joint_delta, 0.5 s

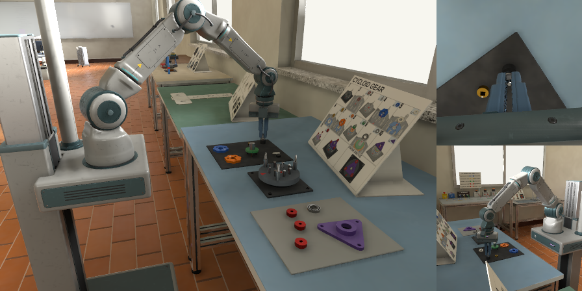R joints -19 43 -11 89 10 49 -55, 621 114 42, 0 -1 -100, 86 -50 0, 6. Torso joints 487. Base. Camera 150 -956 441, 24 90 -36, 96 -26 -1

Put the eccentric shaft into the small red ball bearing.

R519427485503490571512494 B500500500
